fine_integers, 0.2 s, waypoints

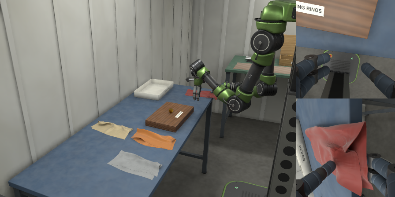R 435 -437 873, 78 5 -62, -62 -4 -78, 32, tips 0 -24 145, 12 25 146, -12 24 146. L 467 -21 1001, 0 1 -100, 4 -100 -1, 49, tips 0 34 145, 12 -33 146, -12 -33 146. Base. Camera 47 1677 1690, 39 -84 -38, -91 -42 -1
43478,-43691,87317,-17307,16181,-7895,3189,0,-2447,14512,1151,2462,14630,-1152,2443,14633,46671,-2113,100147,-31287,-579,41,4914,0,3370,14519,1152,-3256,14642,-1151,-3254,14650,0,0,0

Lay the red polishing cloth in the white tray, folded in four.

43427,-43703,87329,-17304,16181,-7887,1916,0,-1855,14440,1151,1920,14598,-1152,1901,14602,46663,-2110,100150,-31276,-580,46,4919,0,3395,14523,1151,-3282,14644,-1151,-3280,14651,-7,13,1
